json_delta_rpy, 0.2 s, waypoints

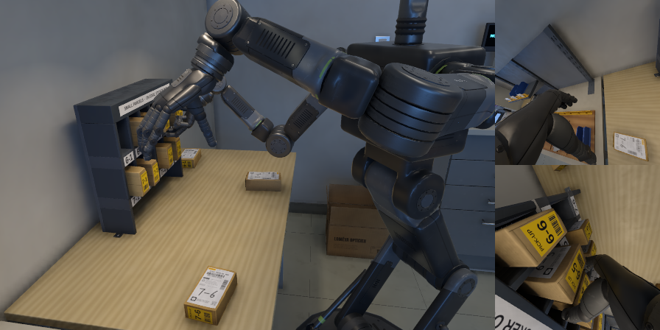R 541 -493 1098, 100 6 0, 0 -1 -100, 76, tips 15 1 124, 23 92 125, 6 92 125, -10 43 56, -22 42 51. L 567 93 1203, 0 0 -100, -100 0 0, 96, tips 15 12 123, 21 -106 124, 4 -106 125, -13 -107 122, -28 -104 102. Base. Camera 641 686 1412, -30 -87 -40, -94 33 -3

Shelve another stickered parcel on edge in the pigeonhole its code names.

{"right": {"position": {"x": -0.5, "y": 0.9, "z": -1.5}, "rotation": {"roll": 0.0, "pitch": -0.1, "yaw": 0.0}, "grip": 0.82, "thumb": {"thumb_x": 0.0, "thumb_y": -1.4, "thumb_z": 0.0}, "index": {"index_x": 0.0, "index_y": 2.5, "index_z": 0.0}, "middle": {"middle_x": 0.0, "middle_y": 2.5, "middle_z": 0.0}, "ring": {"ring_x": -0.1, "ring_y": 0.2, "ring_z": -0.3}, "little": {"little_x": 0.5, "little_y": -0.4, "little_z": 0.5}}, "left": {"position": {"x": -0.2, "y": 0.1, "z": 0.1}, "rotation": {"roll": 0.0, "pitch": -0.1, "yaw": 0.0}}, "base": {"forward": 0.0, "left": 0.2, "turn_left": 0.0}}
